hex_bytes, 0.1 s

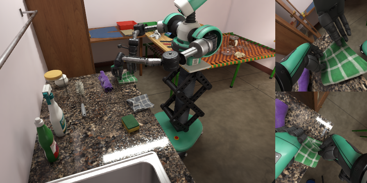R -62 645 1191, 6 73 -68, -25 67 70, 0, tips 14 42 124, 19 53 126, 4 49 125, -13 51 122, -28 53 110. L -140 663 1151, 0 100 1, 33 1 -94, 28, tips 15 -25 125, 21 -68 125, 4 -68 125, -12 -69 122, -28 -71 109. Base. Camera 826, -1 57 82, 100 1 0

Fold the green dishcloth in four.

8037FA7FB7AD8087EBC5480A7DE80780882A8067FA84A805800800800800800800800800800800800800B51800800800800800800800800800800800800800800800800800800
